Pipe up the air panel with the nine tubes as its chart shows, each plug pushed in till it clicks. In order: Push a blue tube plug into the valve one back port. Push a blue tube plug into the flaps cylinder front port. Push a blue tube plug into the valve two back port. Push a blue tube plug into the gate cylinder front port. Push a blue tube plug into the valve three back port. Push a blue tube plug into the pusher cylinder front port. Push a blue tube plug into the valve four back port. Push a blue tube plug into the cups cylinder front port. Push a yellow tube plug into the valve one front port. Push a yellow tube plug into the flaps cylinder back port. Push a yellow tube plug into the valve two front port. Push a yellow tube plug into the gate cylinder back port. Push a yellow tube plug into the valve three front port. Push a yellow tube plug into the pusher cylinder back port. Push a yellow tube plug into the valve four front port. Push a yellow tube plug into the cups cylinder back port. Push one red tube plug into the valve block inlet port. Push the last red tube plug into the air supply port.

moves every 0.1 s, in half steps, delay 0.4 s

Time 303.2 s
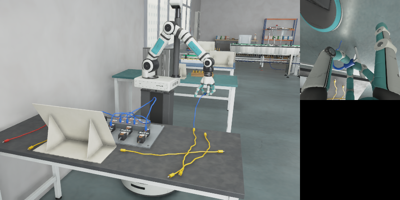C517 R611629718500600500554500416011t500486632i596469642m507510632r492511631l411471645e540505760

hold
hold
hold
hold
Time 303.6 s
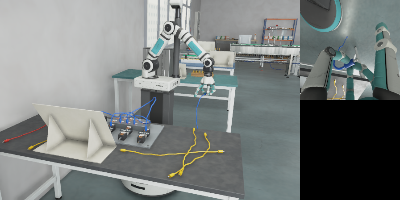C517 R611629718500600500554500416011t500486632i596469642m507510632r492511631l411471645e540505760

hold
hold
hold
hold
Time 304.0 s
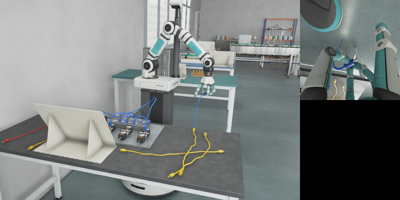C517 R611629718500600500554500416011t500486632i596469642m508510632r492511631l411471645e540505760

hold
hold
hold
hold
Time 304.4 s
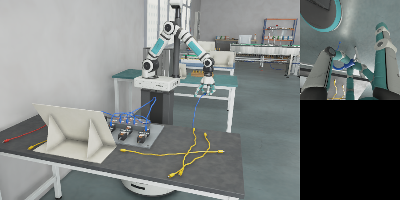C517 R611629718500600500554500416011t500486632i596469642m508510632r492511631l411471645e540505760

hold
hold
hold
hold
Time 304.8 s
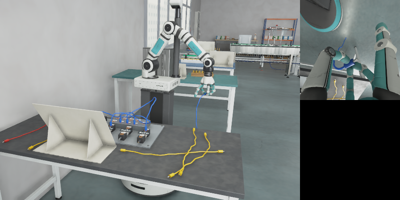C517 R611629718500600500554500416011t500486632i596469642m508510632r492511631l411471645e540505760

Rt499516486m505489496r499486491
hold
hold
hold
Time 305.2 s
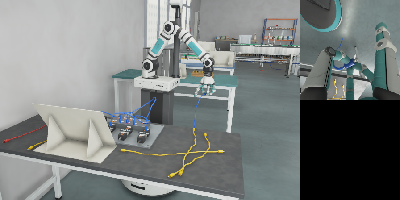C517 R611629718500600500554500416011t500486632i596469642m508510632r492511631l411471645e540505760

hold
hold
hold
hold
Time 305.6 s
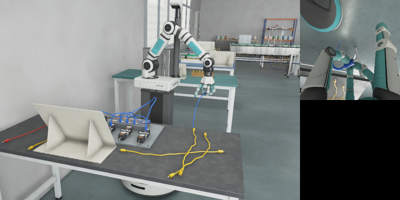C517 R611629718500600500554500416011t500486632i596469642m508510632r492511631l411471645e540505760

hold
hold
hold
hold
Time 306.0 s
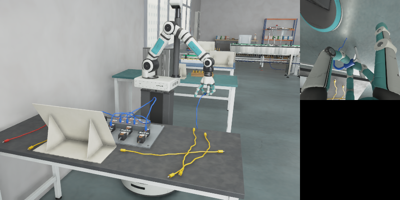C517 R611629718500600500554500416011t500486632i596469642m508510632r492511631l411471645e540505760

hold
hold
hold
hold
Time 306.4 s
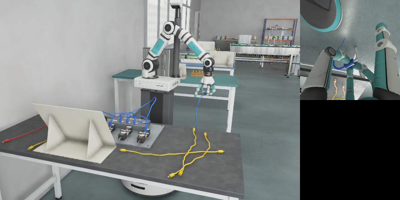C517 R611629718500600500554500416011t500486632i596469642m508510632r492511631l411471645e540505760

hold
hold
hold
hold
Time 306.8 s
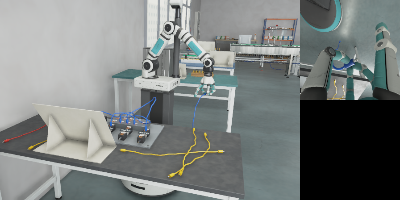C517 R611629718500600500554500416011t500486632i596469642m508510632r492511631l411471645e540505760

R494468499
R489432496t499516486m506489497r498485492
R482400492
R480382491
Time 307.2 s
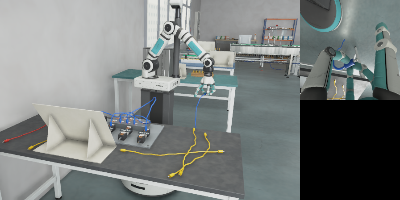C517 R611629718500600500554500416011t500486632i596469642m508510632r492511631l411471645e540505760

R480372491
R478370490
R477370489500498500500
R473370487500496500500
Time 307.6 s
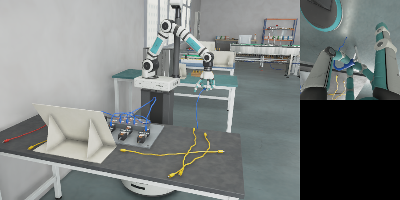C517 R608613717501600500554499416011t500486632i596469642m508510632r492511632l411471645e530500765

R466374483496492500500
R458378478492486498500
R447382472488480493500
R439388466481474489500
